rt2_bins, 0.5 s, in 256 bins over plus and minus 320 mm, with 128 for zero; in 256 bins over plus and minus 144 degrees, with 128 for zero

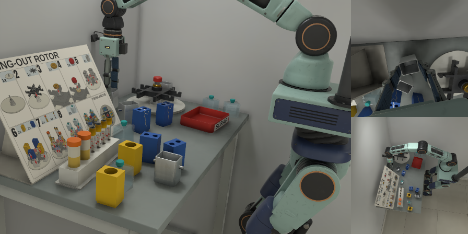R 679 16 104, 1 0 -100, 19 -98 0, 57. Base. Camera -4 1139 468, 33 -88 -33, -92 -38 9

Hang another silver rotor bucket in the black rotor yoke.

0 123 78 153 128 128 121 168 128 128 128
